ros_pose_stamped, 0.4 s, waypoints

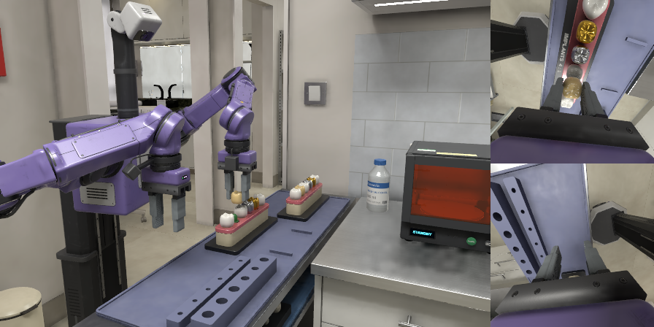R 320 -302 137, 0 0 -100, -98 18 0, 45. L 396 -38 131, 0 1 -100, 99 -12 -1, 35. Base. Camera 716 -1052 445, -28 94 -21, 96 28 -1
right_pose: {position: {x: 0.3203, y: -0.3017, z: 0.1374}, orientation: {x: 0.640, y: -0.768, z: 0.002, w: 0.002}}
right_gripper: {position: 0.0450}
left_pose: {position: {x: 0.3962, y: -0.0378, z: 0.1309}, orientation: {x: -0.747, y: -0.665, z: -0.001, w: 0.004}}
left_gripper: {position: 0.0349}
base: {forward: 0.0000, left: 0.0000, turn_left: 0.000}

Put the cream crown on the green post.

right_pose: {position: {x: 0.3201, y: -0.3011, z: 0.1375}, orientation: {x: 0.640, y: -0.768, z: 0.002, w: 0.001}}
left_pose: {position: {x: 0.3928, y: -0.0658, z: 0.1219}, orientation: {x: -0.770, y: -0.638, z: -0.001, w: -0.001}}
left_gripper: {position: 0.0249}
